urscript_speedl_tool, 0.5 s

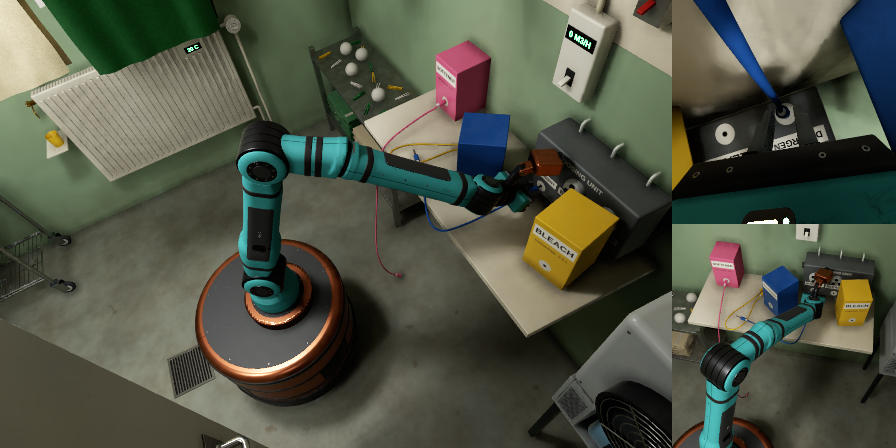R 367 1032 783, 74 54 40, -41 -12 91, 27. Base. Camera 1888, -15 80 57, 98 19 0

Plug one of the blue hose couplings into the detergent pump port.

speedl(in_tool([0.007, 0.001, -0.009, 0.00, 0.00, 0.00]), a=5)
rq_move(255)
set_base([0.000, 0.000, 0.000])
